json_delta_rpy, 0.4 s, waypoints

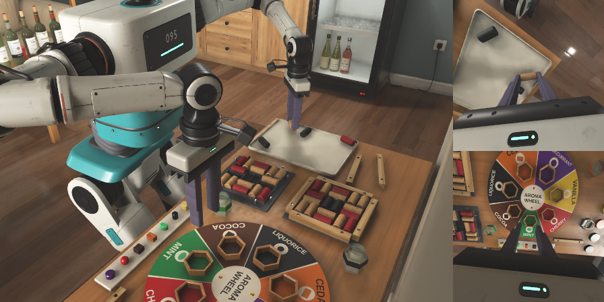R 400 -300 167, 0 0 -100, -17 -99 0, 40. L 373 346 36, 0 0 -100, -58 82 0, 44. Base. Camera 688 -773 668, -38 75 -55, 89 45 -1

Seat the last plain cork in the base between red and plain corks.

{"right": {"position": {"x": 0.0, "y": 0.0, "z": -0.1}}, "left": {"position": {"x": -5.7, "y": -33.7, "z": 28.3}, "rotation": {"roll": -0.1, "pitch": -0.1, "yaw": 5.2}, "grip": 0.29}}
